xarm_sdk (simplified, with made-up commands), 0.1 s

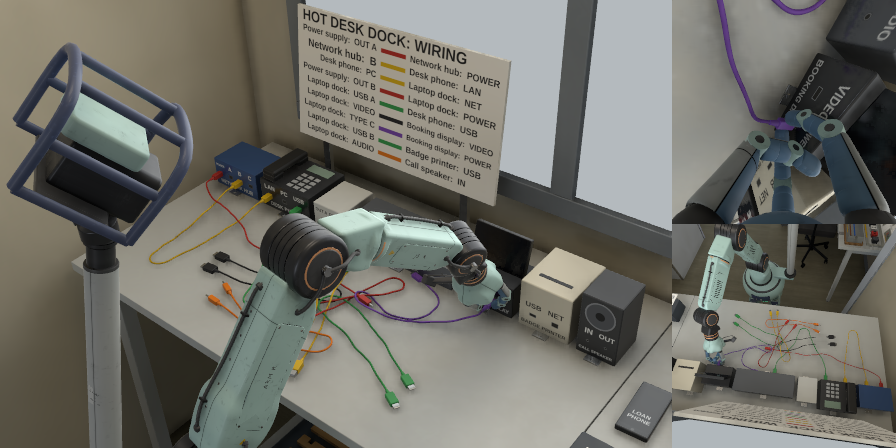R 630 -79 43, 50 6 -86, 87 -5 50, 20, tips 0 29 102, 11 4 147, -13 5 147. Base. Camera -501 -759 1179, 59 56 -58, 65 -76 -7
arm.set_servo_cartesian([629.9, -79.1, 42.6, 150.1, -4.5, 88.9])
arm.set_gripper_position(121)
arm.move_thumb(0.0, 28.5, 102.2)
arm.move_index(11.4, 3.5, 147.2)
arm.move_middle(-13.3, 4.5, 147.3)
base.move(0.0, 0.0, 0.0)

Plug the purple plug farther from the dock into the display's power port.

arm.set_servo_cartesian([632.1, -78.9, 42.8, 149.9, -4.5, 89.4])
arm.set_gripper_position(137)
arm.move_thumb(0.0, 28.4, 101.7)
arm.move_index(1.7, 15.0, 146.1)
arm.move_middle(-2.6, 15.5, 145.2)
base.move(0.0, 0.1, 0.0)
